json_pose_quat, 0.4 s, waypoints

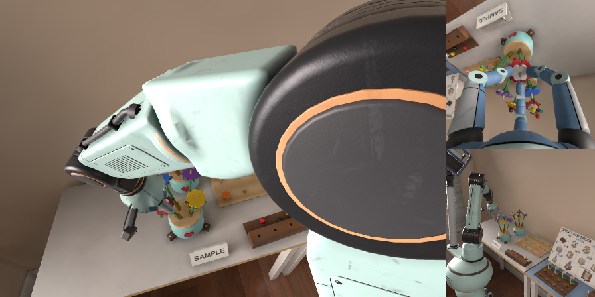R 362 265 1043, 19 -18 -96, 76 64 3, 26, tips 0 -23 146, 17 10 145, -18 10 145. Base. Head -16 46. Camera 50 188 1533, 67 -19 -72, -28 -96 0
{"arm": {"position": [0.362, 0.265, 1.043], "rotation": [0.127, 0.420, 0.898, -0.041], "gripper": 0.026, "thumb": [0.000, -0.023, 0.146], "index": [0.017, 0.010, 0.145], "middle": [-0.018, 0.010, 0.145]}, "base": [0.000, 0.000, 0.000], "head": [-0.282, 0.799]}

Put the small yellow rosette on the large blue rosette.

{"arm": {"position": [0.368, 0.230, 1.081], "gripper": 0.049, "thumb": [0.000, -0.033, 0.147], "index": [0.028, 0.016, 0.147], "middle": [-0.027, 0.016, 0.146]}, "base": [-0.001, 0.000, 0.000], "head": [-0.282, 0.797]}
